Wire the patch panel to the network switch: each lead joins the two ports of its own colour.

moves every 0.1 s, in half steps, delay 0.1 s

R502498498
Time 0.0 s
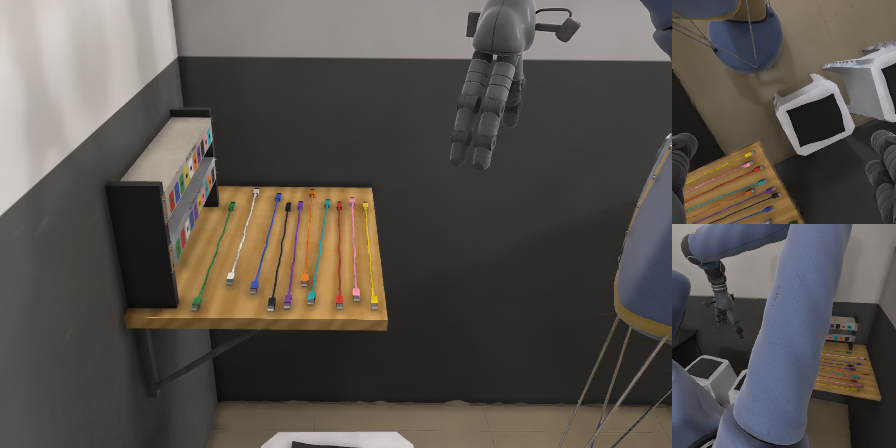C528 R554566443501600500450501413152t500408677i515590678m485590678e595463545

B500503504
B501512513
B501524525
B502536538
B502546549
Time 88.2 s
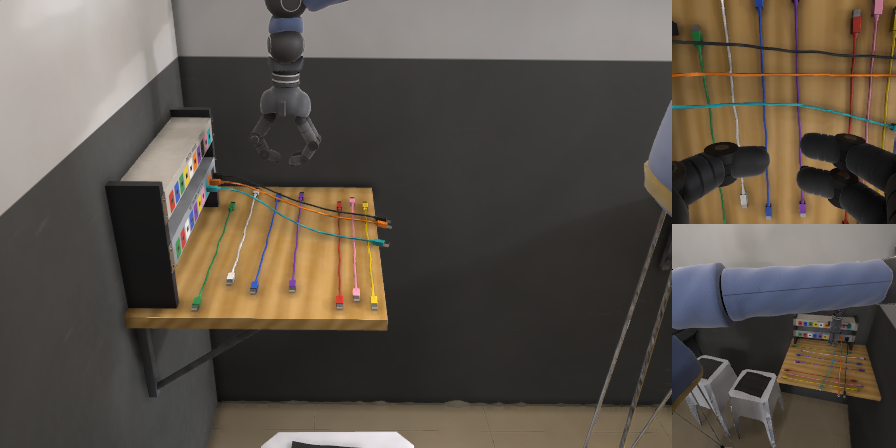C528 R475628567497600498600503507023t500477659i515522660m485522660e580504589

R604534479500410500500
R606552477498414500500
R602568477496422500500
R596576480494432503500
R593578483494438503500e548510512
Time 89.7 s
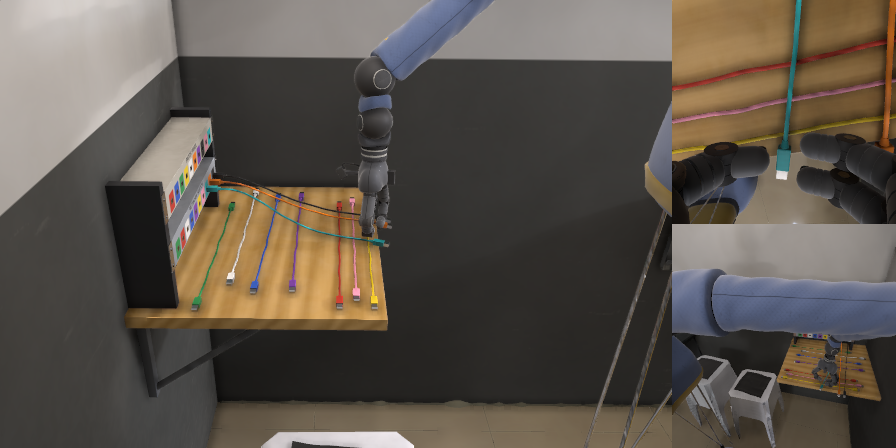C528 R521667558500600491526509596023t500477659i515522660m485522660e601513595

hold
hold
R500498496
hold
R500496498
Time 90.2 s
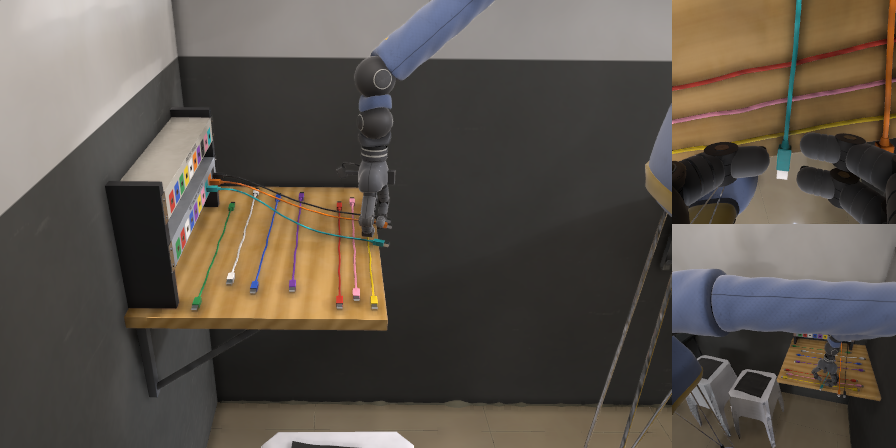C528 R521668558500600491526509596023t500477659i515522660m485522660e600513594

hold
hold
R507506495500502500500
R513518492500504500500
R513524492e498516498
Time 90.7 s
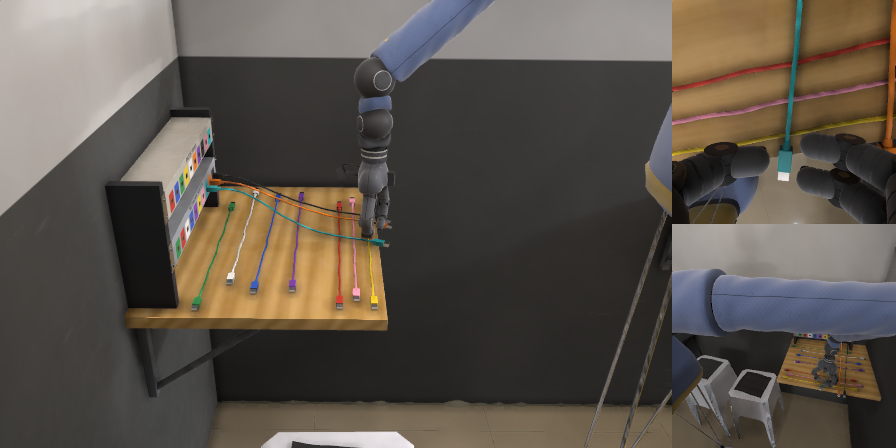C528 R522670557501600491527509596023t500477659i515522660m485522660e600513594

R509524495
R508524497500502500500
R502522498
R502514498
R498504496
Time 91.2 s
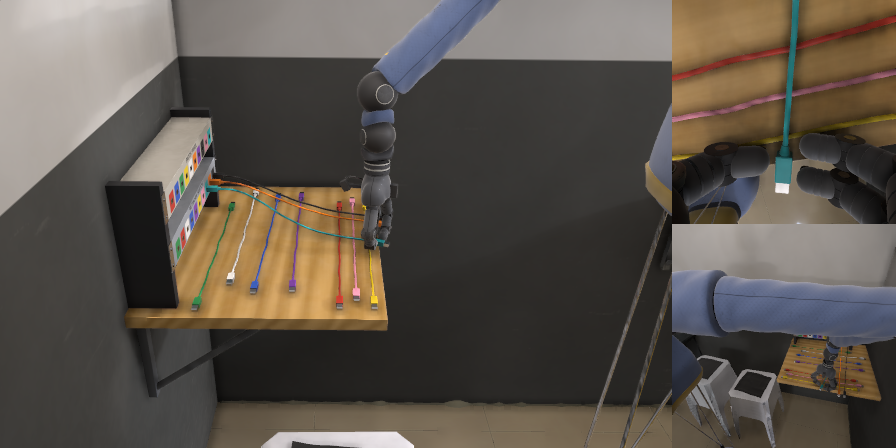C528 R523676557500600491529508595022t500477659i515521658m485522660e599516594

R492502497i500501503
R486500500
R482500500i500502504
R484500502
R494500499i500504505
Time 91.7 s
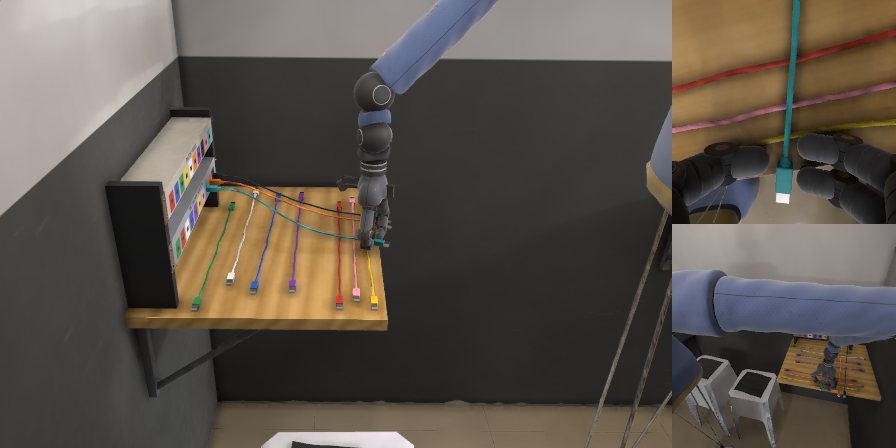C528 R520676558500600491528508595021t500477659i515519658m485522660e596517593

R504500498
R508502497i500505505
Rt500504500i500499503m500496500
Rt500505500i500497502m500495500
Rt500505500i500497502m500495500
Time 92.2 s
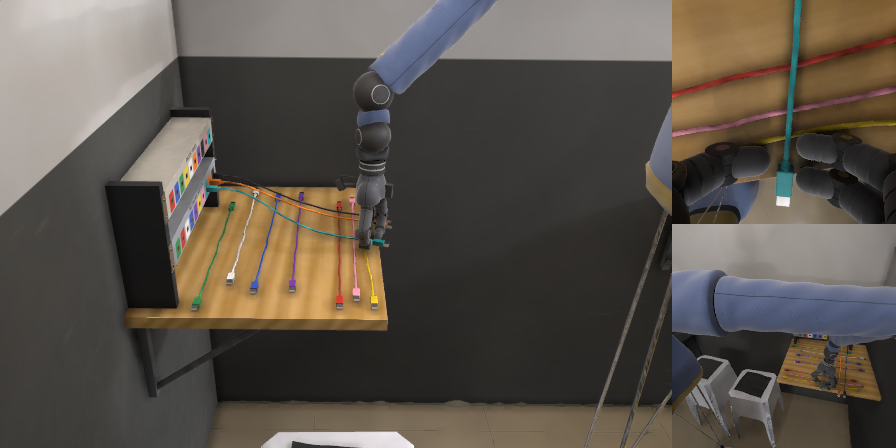C528 R520676558500600491528508596016t500480659i515518659m485519660e597517593

R505502495t500504500i500502502m500495500
Rt500503500m500495500
Rt500503500m500495500
Rt500504500i500503502m500495500
Rt500499500i500502502m500499500
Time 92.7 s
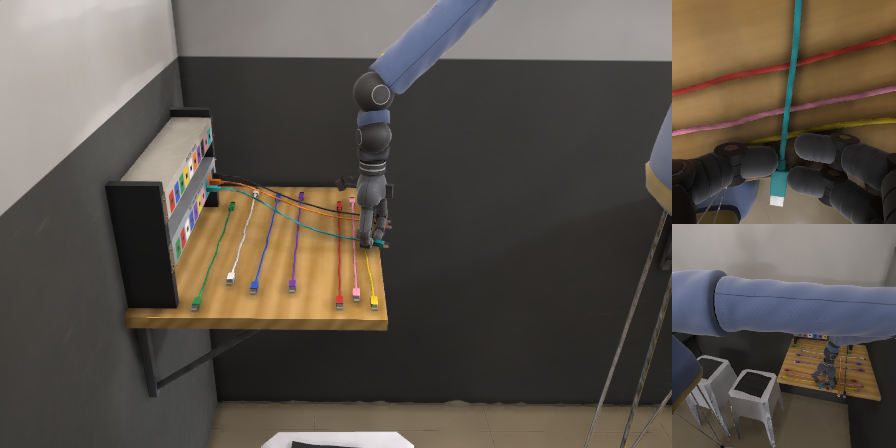C528 R520676557500600491528508596008t500484659i515518658m485513660e597517593

Rt500502498i500499501m500498498
Rt500504497i500497501m500496498
Rt500507496i500496500m500494497
hold
Ri500497500
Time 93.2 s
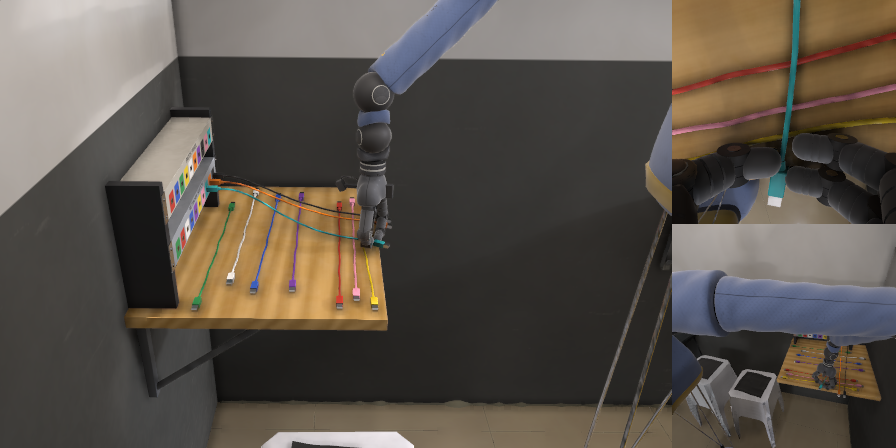C528 R521676558500600491528508596004t500487657i515515657m485512660e597517593

hold
hold
Rt500505498
Rm500494498
R502490498
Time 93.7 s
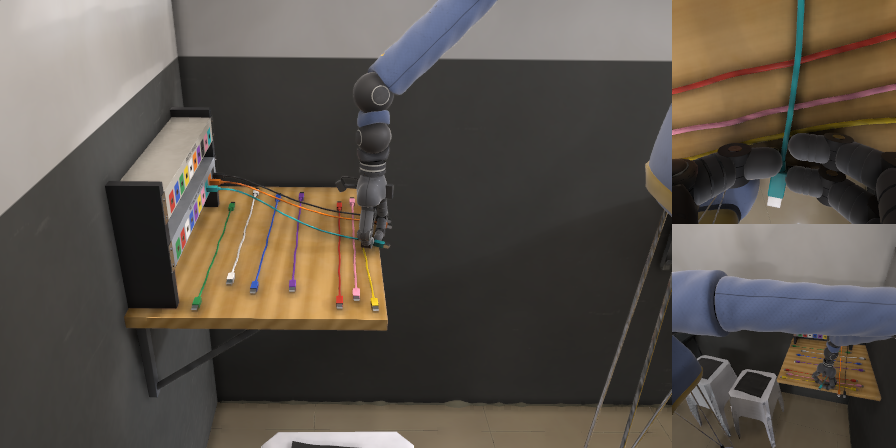C528 R521676557500600491528509596003t500487658i515513657m485512660e597517593

R502476498
R504466500502496502500
R506462503504490501500t500502499i500501501m500495498
R509472507508482501500
R511488511512476501500
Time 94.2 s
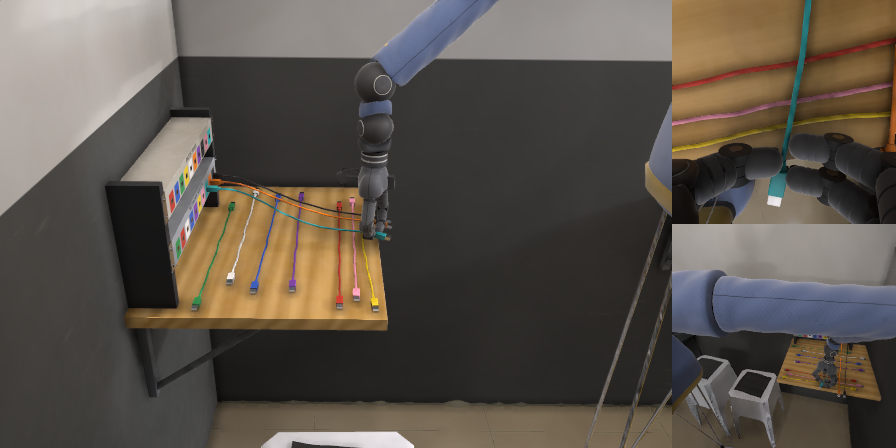C528 R521670558500600493523507597003t500487658i515513658m485513660e600515594

R509506509512478501500i500501501
R505518505508486499500
R504524501
R504524500
R504516498
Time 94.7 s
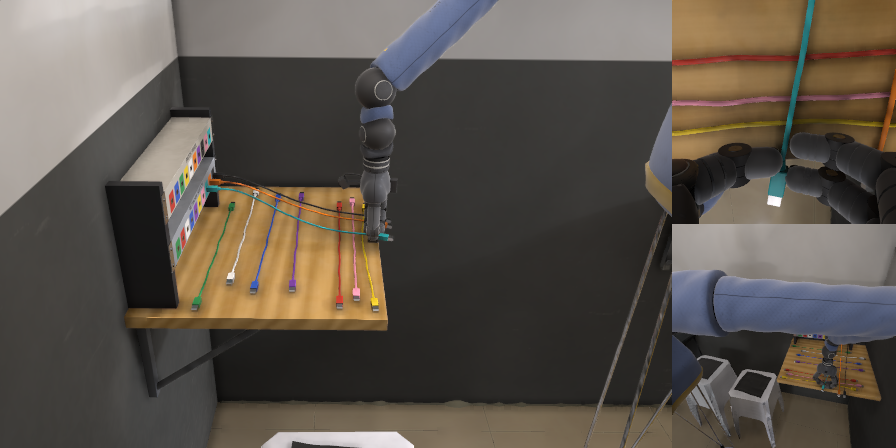C528 R523674561501600500510500599004t500487658i515514659m485512660e598516594

hold
hold
hold
R502498498
hold
hold
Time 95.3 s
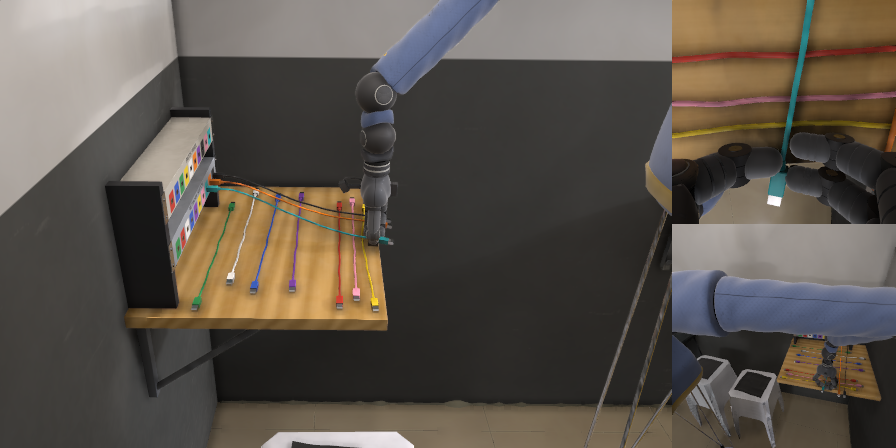C528 R523675560500600500510500599004t500487658i515514659m485512660e597517593

R502498500
hold
hold
hold
Rt500501499i500501500m500497498
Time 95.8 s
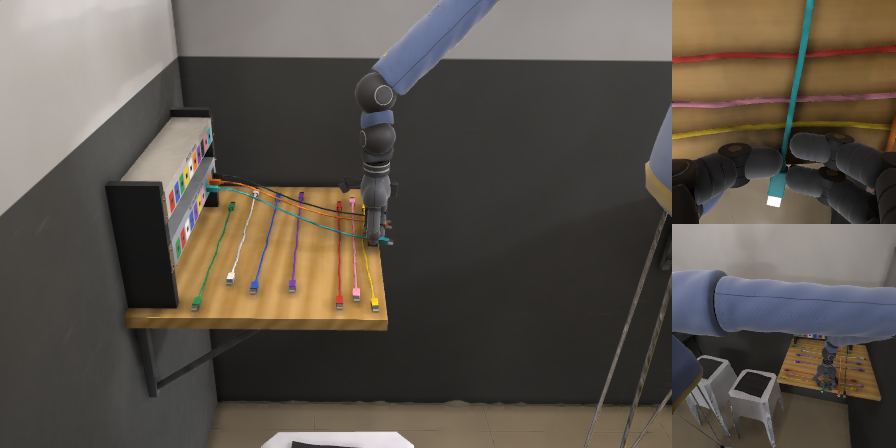C528 R523676561500600500510500599004t500487658i515514659m485512660e597517593

Rt500496500i500504501m500503499
Rt500492500i500507501m500508499
Rt500491501i500507501m500509500
Rt500493501
hold
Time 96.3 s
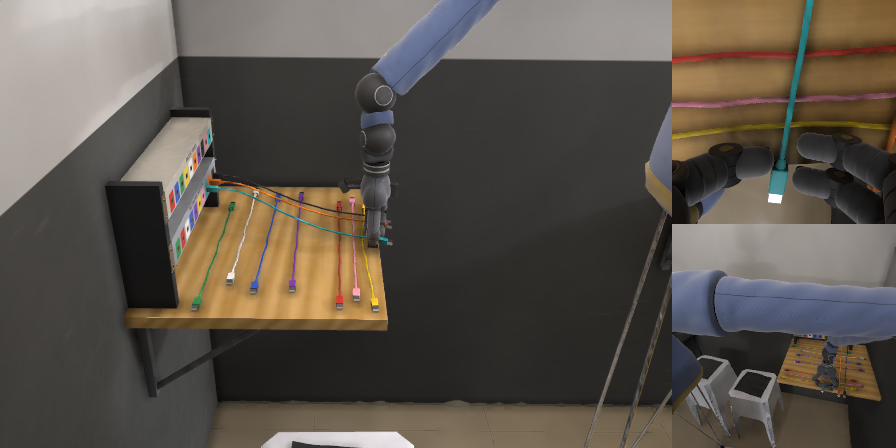C528 R523676561500600500510500599020t500478659i515521660m485520660e597517593

hold
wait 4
R504496498
hold
hold
R502496498498500502500
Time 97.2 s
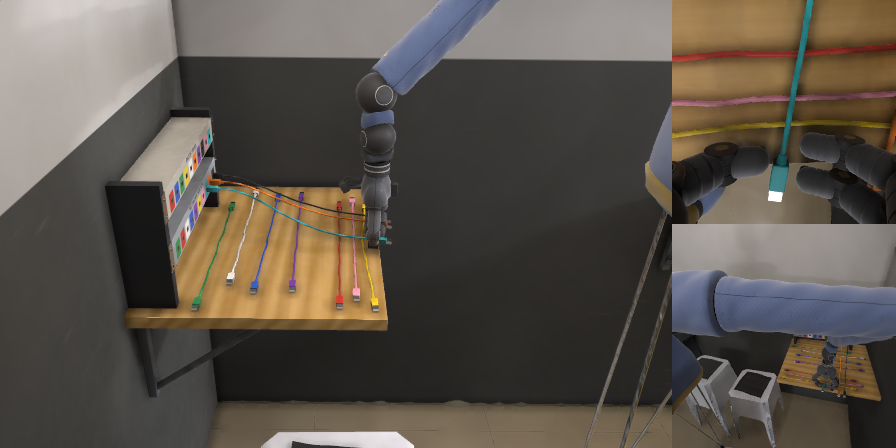C528 R523676561500600500510500599022t500477659i515522660m485521660e597517594

R502496498493506505500
R502498498485512506500
R502500498483514508500
R502500498483514508500
R501498496489508505500
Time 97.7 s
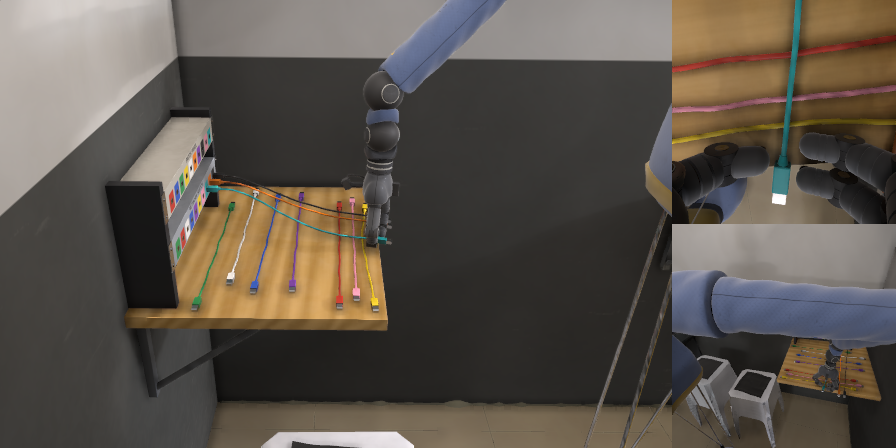C528 R523676560495599489519512597022t500477659i515521659m485521660e604516595

hold
hold
hold
Rt500507500i500496501m500495500
hold
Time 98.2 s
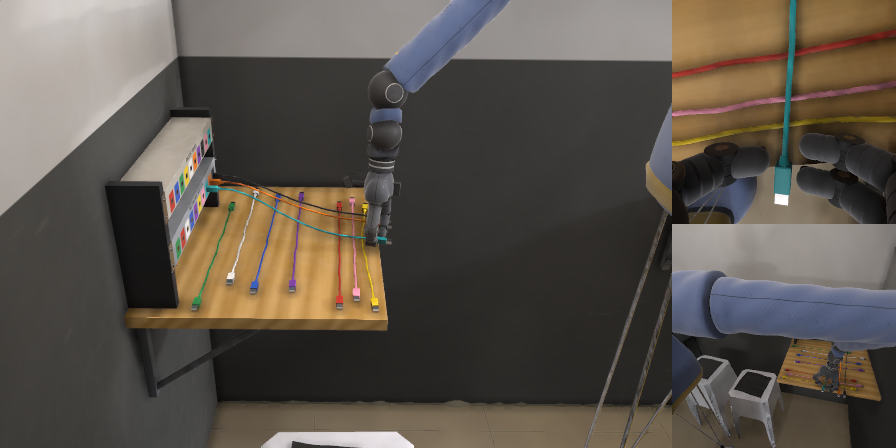C528 R523676560494599487521514597021t500478659i515521659m485521660e605516595

Rm500495500
Rt500504500i500496501m500495500
R501498496i500496501m500494500
Rt500499500i500496501
Rt500497499i500496500m500500499
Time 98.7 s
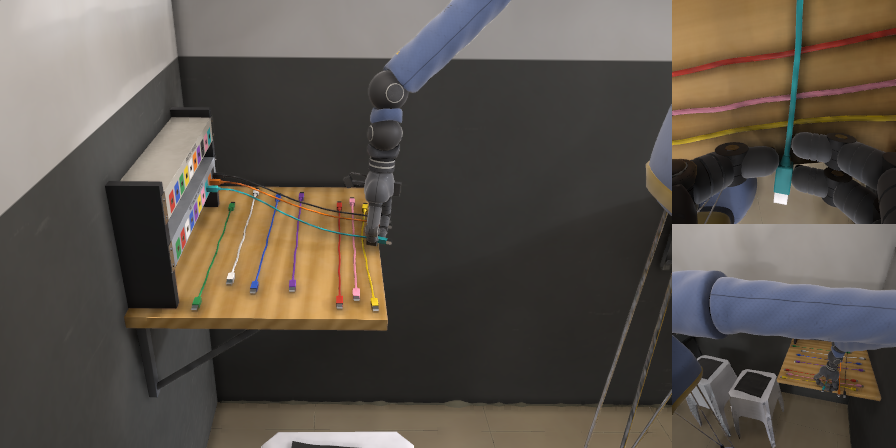C528 R523676560494599487521514597009t500484659i515514660m485516661e605516595

Ri500495500
hold
Ri500496500
Ri500496501
Ri500496501
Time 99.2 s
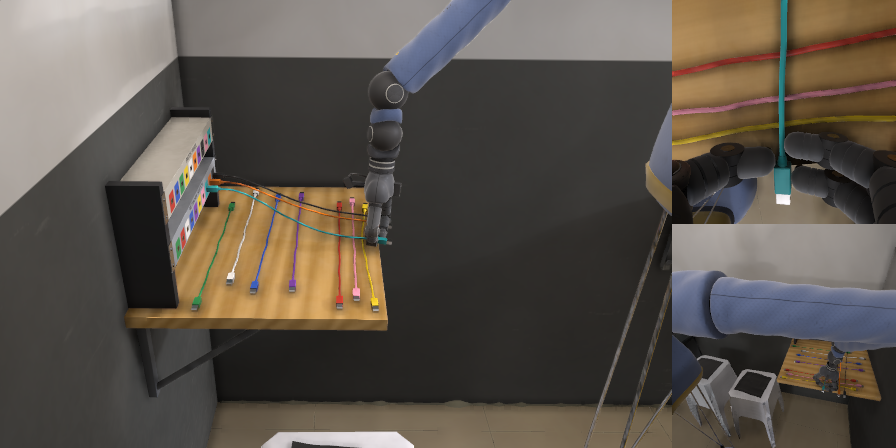C528 R523676560494599487520515597009t500481658i515508660m485517660e605516595

Ri500496500
Rt500501500i500501500
Rt500504499i500499499m500497499
Rt500506498i500497498m500495498
Rt500507497i500495497m500493497
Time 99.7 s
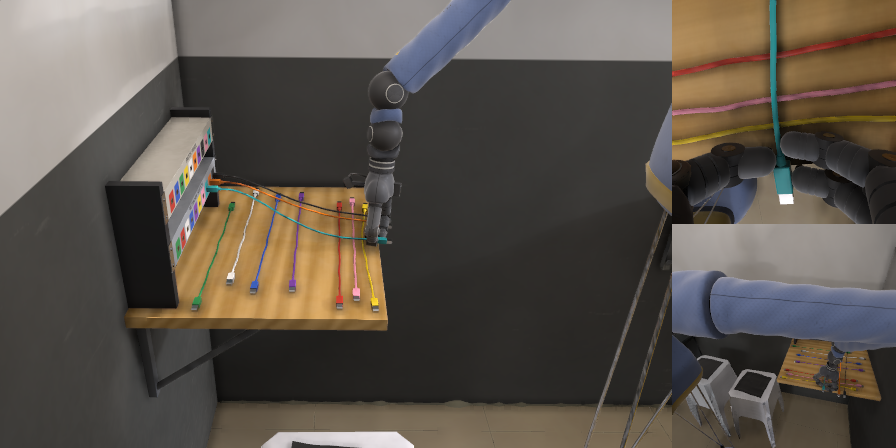C528 R523676560494599487520515597006t500483658i515506659m485517660e605516595

Rt500506497
Rt500506497i500496498m500493497
hold
hold
R494478499500504500500i500496498
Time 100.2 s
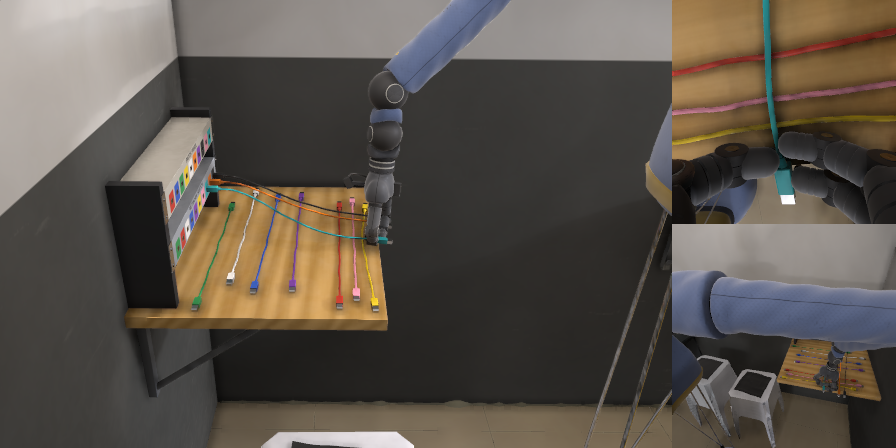C528 R523676560494599486520515597003t500485658i515505659m485517660e605516595

R488458497500508500500m500493497
R484444498500510500500
R480436500500514500500t500504498i500497499m500495498
R472428503500526500500t500502499i500498500m500496499
R467424508502538498500t500503499i500498499
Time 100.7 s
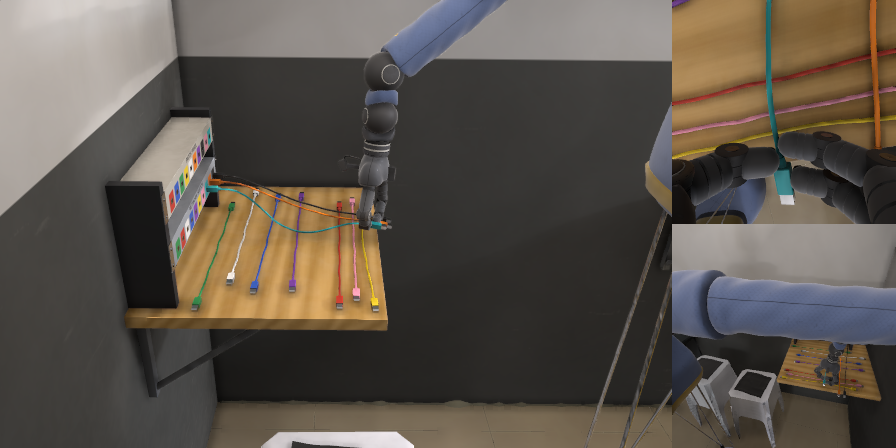C528 R518662561492599487533515593003t500484658i515505660m485516660e610513596

R457422513502550498500t500504498i500497498m500495498
R454422518502560498500t500505498i500496498m500494498e492486501
R454424518502564498500t500506497m500494497e486484500
R452424518502564498500t500507497i500495498m500493497
R452426520501564496500i500495497
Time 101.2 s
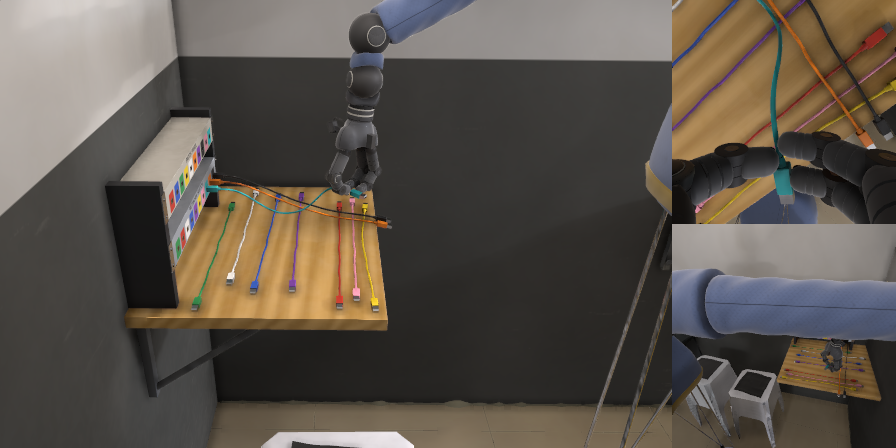C528 R505642566489599494576513563003t500484658i515504660m485516660e610509596

R452428520500564496500
R452436520500564498500t500507496
R452442522500564498500
R448448522500562498500
R446452523498562498500
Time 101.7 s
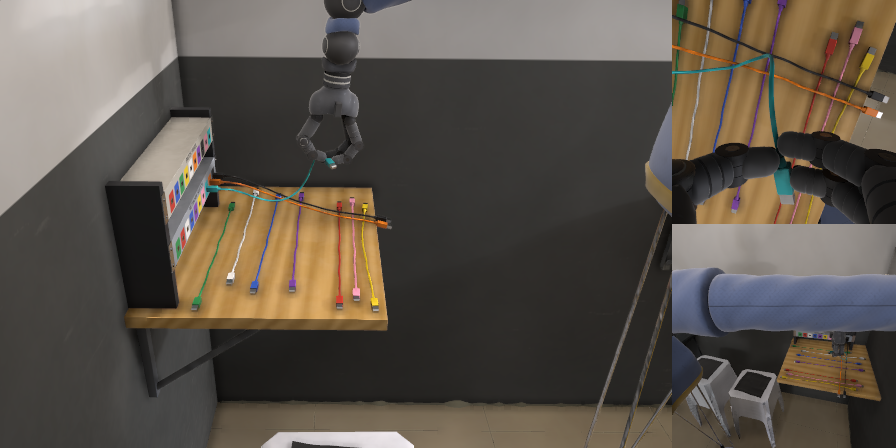C528 R492626572489599499599511509002t500485659i515504660m485516660e602507595

R446460523498564498500
R447464525498564500500e448490488
R447472527498564500500e448490486
R443476527498564502500
R443482527500564502500
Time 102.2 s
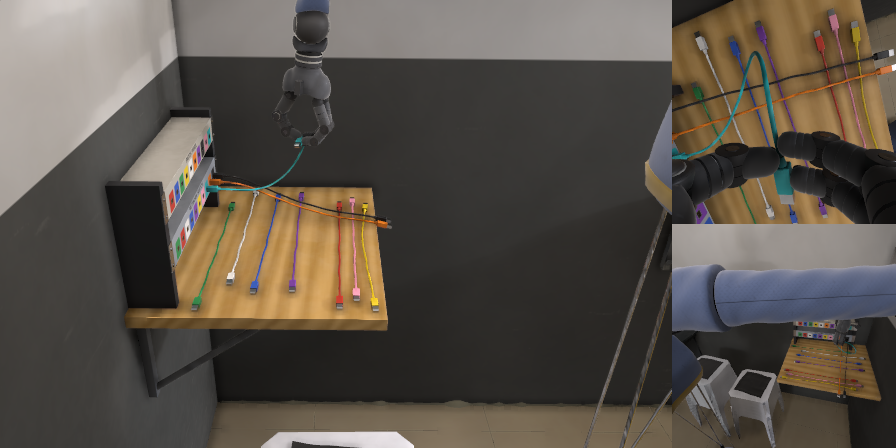C528 R476618580490600501587509452002t500485659i515504660m485516660e589505592

R443486529500564504500
R441492529499562504500
R441494529499562504500
R439496530501564506500e435504476
R439498530503564506500e432506470
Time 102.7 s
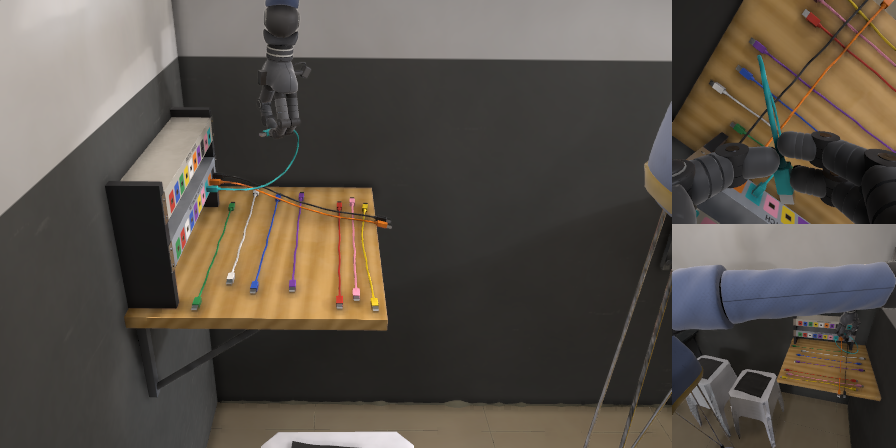C528 R460617589490599505545509411002t500485659i515504660m485516660e574506586

R441496529503562506500e430508468
R441498529503562506500
R441502525503554506500
R442510519502542504500
R449516512502526502500
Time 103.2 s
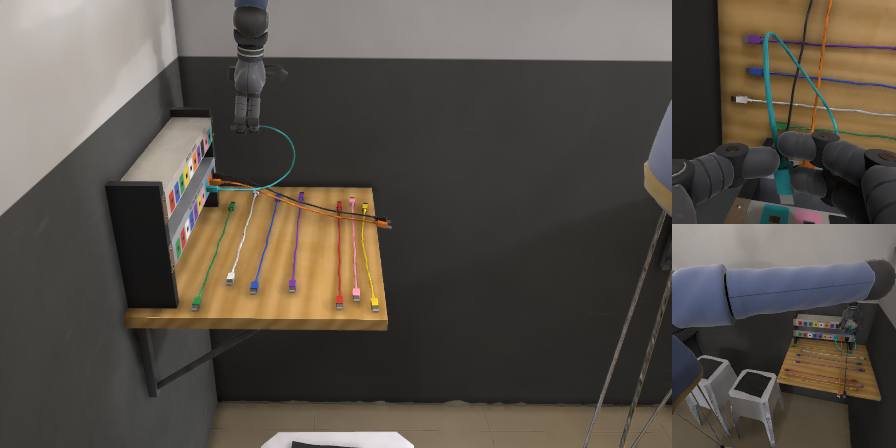C528 R443619597491599511495510401002t500485659i515504660m485516660e556508577

R454516506502512502500
R464516502
R474514499502498502500
R486508498t500506497i500496498
R496500497502498502500t500504498i500498499m500495498
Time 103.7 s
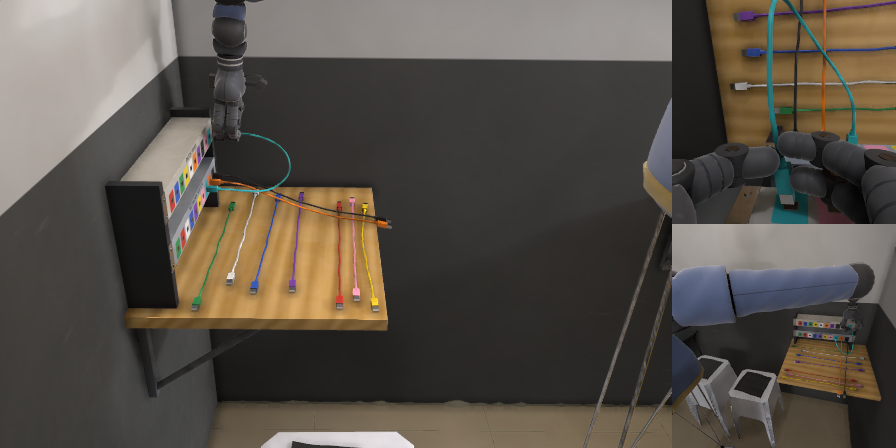C528 R433624598491599512490511401002t500485659i515504660m485516660e546512569

Rt500503498
R504494498m500496499
hold
hold
R501498494506498499500
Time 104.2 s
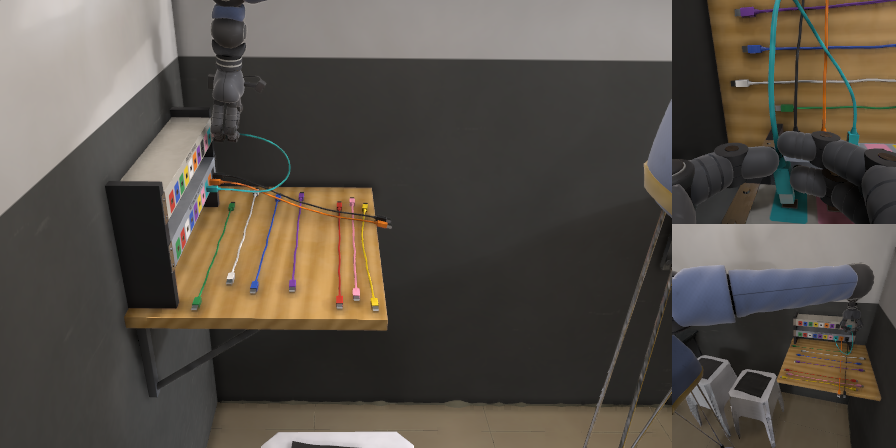C528 R433624598491599512491511401003t500484659i515504660m485516661e546512569

R497498494512496499500
R495498495510498499500
R495498495
R498496498502502500500
R500496498500504500500
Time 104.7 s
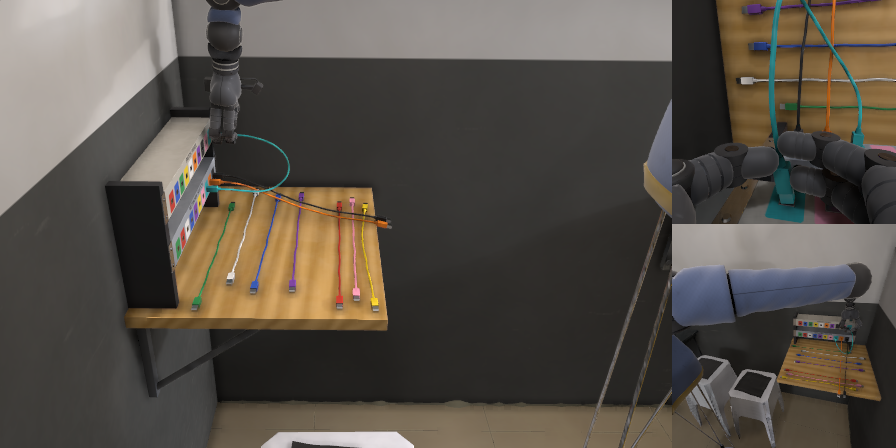C528 R432624598491598518492517402003t500484659i515504660m485516661e544512568

R500496496500510500500
R497496490500516500500
R495496489502514500500
R495496489502508500500t500504498m500495498
R497496492500504500500t500505497i500497498m500495497
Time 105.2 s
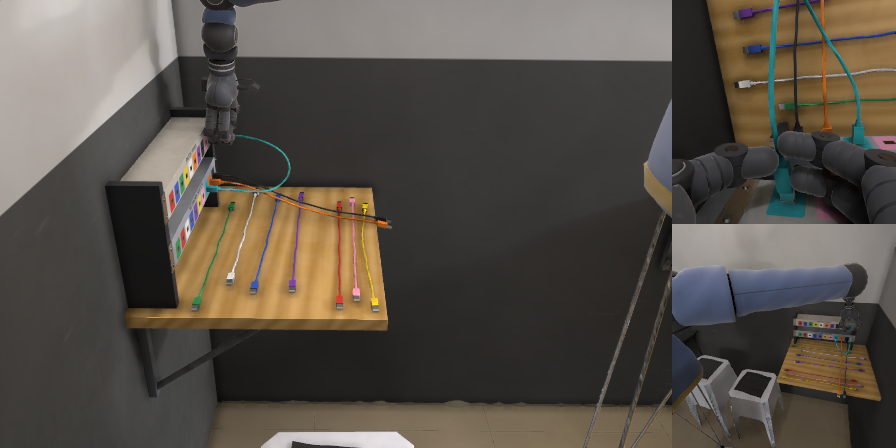C528 R430624597494598519482518403003t500484659i515504660m485515661e541512565

R497496494t500506497m500494497
Ri500496498
Rt500507497m500493497
R497496494500498500500t500509495i500494496m500491495
R495496495502490498500t500515491i500490493m500487493
R491496495502482498500t500519488i500486491m500483491
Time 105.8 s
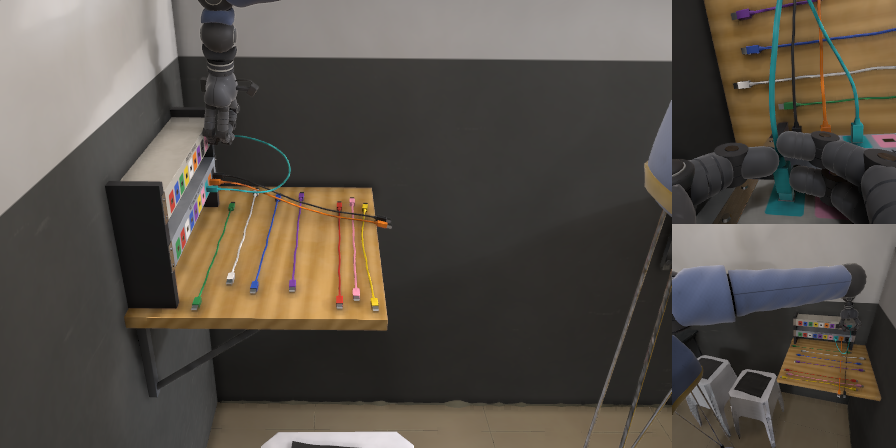C528 R430624597494598519482518403002t500484659i515503660m485515661e540513565

R485496496502478500500t500519488
R481496494500478502500m500484491
R475496493501486506500t500520488i500487491m500484491
R473498491501494508500
R477496491501500506500
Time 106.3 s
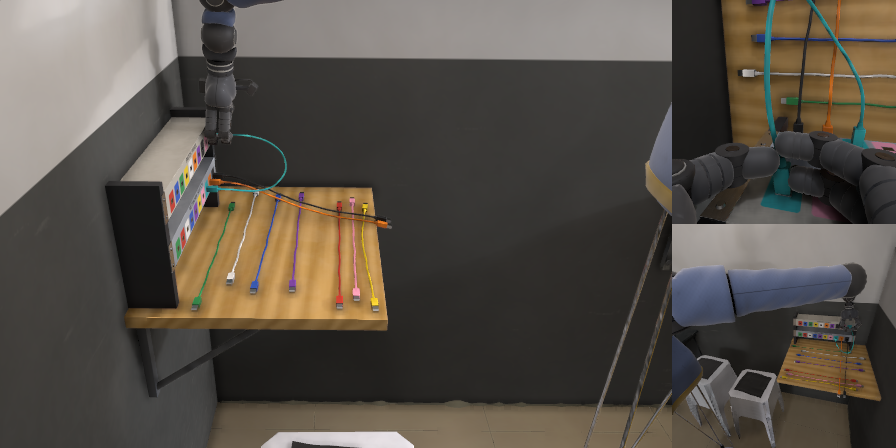C528 R428625597490597520496519402000t500485658i515502659m485514660e542513566

R476496489498506502500
R482494488498512498500e462502468
R490494485499512494500
R497494488499500494500
R501492492499488494500
